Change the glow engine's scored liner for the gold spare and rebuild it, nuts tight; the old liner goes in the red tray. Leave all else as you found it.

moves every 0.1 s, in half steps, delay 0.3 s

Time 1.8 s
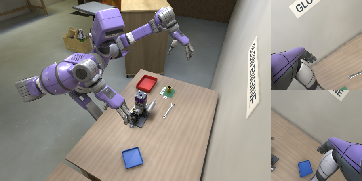C543 R476633360500600500588500453096t515488623i521606624m504606625r487607622e386614377 L558620454500600500412500547096t515512623i521394624m504394625r487393622e534606532

hold
R500496500 L500494500e503504495
R498484500e498484502 L498482500e508506487
R498468500e497466505 L498468500e510500483
R498454500e497450506 L498456500500500498500e507490479
R500446502500500498500e497442508 L498446500e503482477
R500442500e497440508 L500442500e499474476
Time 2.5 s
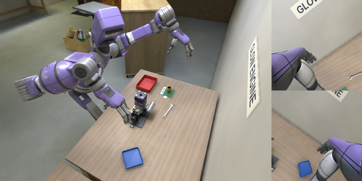C543 R476629360500600500588500453096t515488623i521606624m504606625r487607622e386610378 L557616454500600500412500547096t515512623i521394624m504394625r487393622e535607530

R500452500e499448506 L500452502e498472484
R500458500e499454504 L500458500e498474488
R500458500e497452505 L500458500e498472488
R500454500e497448506 L500456500e496470488
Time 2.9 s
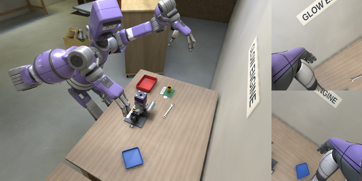C543 R476618360501600500588499453096t515488623i521606624m504606625r487607622e385598380 L557604454501600500412501547096t515512623i521394624m504394625r487393622e535602526

R500458500e497450506 L500458500e497470490
R500458500e497450505 L500458500e496472488
R500462500e497450505 L500462500e496474486
R502466500e497450505 L502468498e496478486
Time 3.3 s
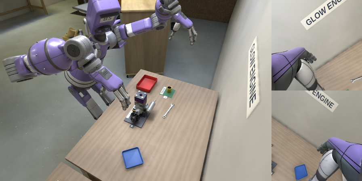C543 R476607360501600500588499453096t515488623i521606624m504606625r487607622e385587381 L557594454501600500412501547096t515512623i521394624m504394625r487393622e534595523

R502484500500500502500e498464500 L504486497e498492488
R502496498 L504498497500500502500e500506486
R502504498e502498498 Le501510492
L500502500
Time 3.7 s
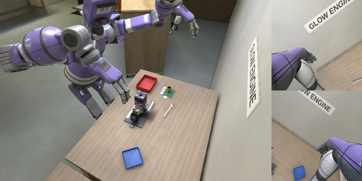C543 R476601360500600500588500453096t515488623i521606624m504606625r487607622e384577382 L557588454501600500412501547096t515512623i521394624m504394625r487393622e533591521

hold
hold
hold
B499496497
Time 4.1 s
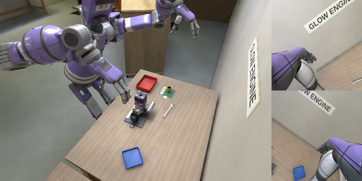C543 R476602360500600500588500453096t515488623i521606624m504606625r487607622e384577381 L557589454500600500412500547096t515512623i521394624m504394625r487393622e534593519

B497490494
B495483490
B494477486
B492472483
B491469481
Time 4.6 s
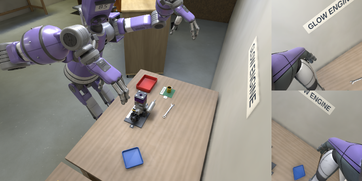C543 R473602358500600500588500452096t515488623i521606624m504606625r487607622e380577379 L556589451500600500412500548096t515512623i521394624m504394625r487393622e531592515

B490466479
B490465478
B489463477
B489464478
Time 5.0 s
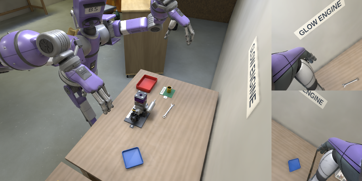C543 R457602346500600500585500448096t515488623i521606624m504606625r487607622e364577372 L544589435500600500415500552096t515512623i521394624m504394625r487393622e523592500

B490467479
B492470481
B493474484
B494479487
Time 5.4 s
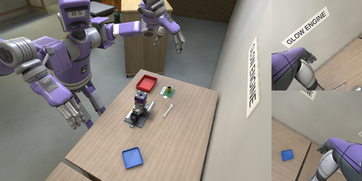C543 R436602333500600500582500442096t515488623i521606624m504606625r487607622e345577365 L528589415500600500418500558096t515512623i521394624m504394625r487393622e512592482

B495485490
B497492494
hold
hold
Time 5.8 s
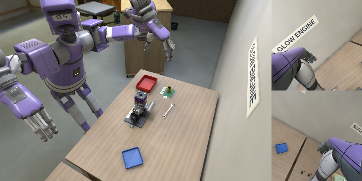C543 R421602324500600500579500439096t515488623i521606624m504606625r487607622e333577361 L517589403500600500421500561096t515512623i521394624m504394625r487393622e504592471

hold
hold
hold
hold
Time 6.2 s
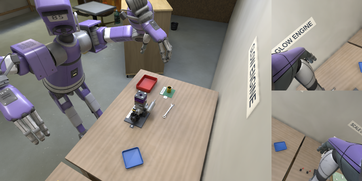C543 R419602324500600500579500438096t515488623i521606624m504606625r487607622e332577361 L516589402500600500421500562096t515512623i521394624m504394625r487393622e504592471

Li499500500m500513500r500505501
Li497500500m500539491r500528499
Li495500500m501556468r501560478
Li495500500m502545454r502558452
